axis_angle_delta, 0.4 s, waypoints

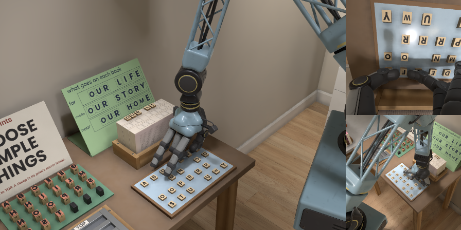R 561 -90 800, 1 3 -100, 29 96 3, 16, tips 0 -21 157, 30 124 157, 0 18 160, -30 123 158. Camera 131 787 1608, 40 -73 -56, -88 -47 -2

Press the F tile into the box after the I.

position: 0.0 0.0 -0.3; rotation: 0.83 0.56 0.01 0.3; gripper: 0.8; thumb: 0.0 0.5 0.1; index: 0.0 0.1 0.0; middle: 0.0 -0.4 0.0; ring: 0.0 0.2 -0.2
